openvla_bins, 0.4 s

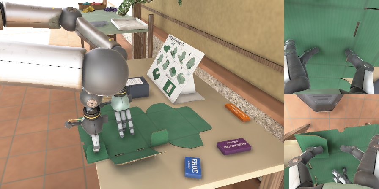R -192 188 936, -9 78 62, -37 -60 71, 43, tips 0 -31 129, 23 102 130, 0 30 130, -23 102 130. L -98 128 1066, -2 89 46, -37 -43 82, 74, tips 0 47 145, 23 -95 135, 0 -44 146, -23 -95 135. Base. Camera 631, 1 -88 -47

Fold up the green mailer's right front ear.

131 120 116 128 128 128 91 128 128 128 128 128 128 128 128 128 128 128 128 115 103 119 128 128 128 54 128 113 125 128 129 129 128 150 122 128 129 129 128 128 128
